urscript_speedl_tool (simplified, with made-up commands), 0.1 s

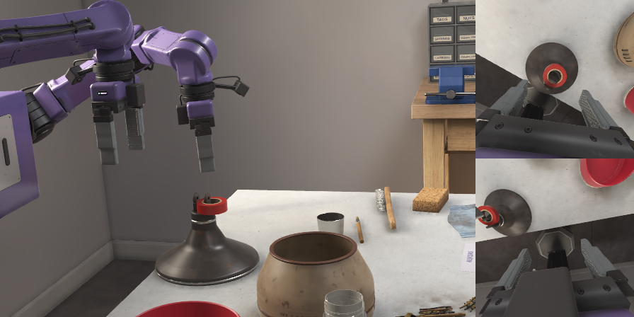R -219 270 1211, 0 100 0, -30 0 -95, 94. L -88 341 1389, 4 100 0, 8 0 -100, 94. Camera 1328, -2 24 97, 100 7 0

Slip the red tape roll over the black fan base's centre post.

right: speedl(in_tool([0.000, 0.000, 0.000, 0.00, 0.00, 0.00]), a=5)
right: rq_move(0)
left: speedl(in_tool([0.000, 0.000, 0.000, 0.00, 0.00, 0.00]), a=5)
left: rq_move(0)
